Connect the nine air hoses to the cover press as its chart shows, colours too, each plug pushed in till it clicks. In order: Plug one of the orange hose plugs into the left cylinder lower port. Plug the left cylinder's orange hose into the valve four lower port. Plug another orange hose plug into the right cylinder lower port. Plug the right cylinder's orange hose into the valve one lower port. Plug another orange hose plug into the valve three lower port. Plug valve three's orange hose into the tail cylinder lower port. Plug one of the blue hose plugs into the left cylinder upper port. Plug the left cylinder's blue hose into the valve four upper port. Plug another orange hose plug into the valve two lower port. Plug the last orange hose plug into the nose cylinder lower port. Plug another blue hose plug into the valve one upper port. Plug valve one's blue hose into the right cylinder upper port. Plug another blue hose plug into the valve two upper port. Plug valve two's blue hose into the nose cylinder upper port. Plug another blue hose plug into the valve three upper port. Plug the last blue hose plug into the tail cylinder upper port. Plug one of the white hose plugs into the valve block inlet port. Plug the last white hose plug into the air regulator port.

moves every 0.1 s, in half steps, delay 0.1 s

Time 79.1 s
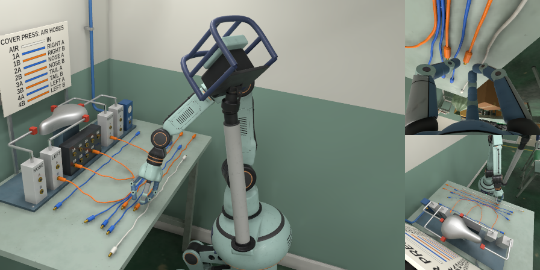C527 R466729542478592469588505454018t500466646i508504647m493504646e545615580

R502536498
R502524500
R502512500
Ri504502503
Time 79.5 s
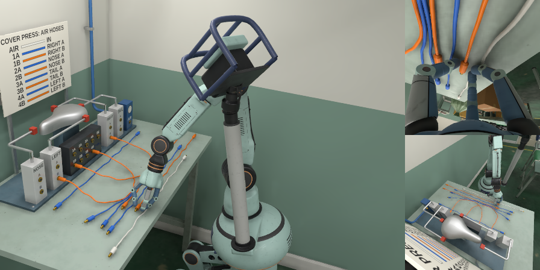C527 R467736542478592469588505454016t500466646i504502644m491504647e540615579

Rt500501501i508504505
Rt500503501i510506506
Rt500504501i512507507
R498508498t500504500i514507507
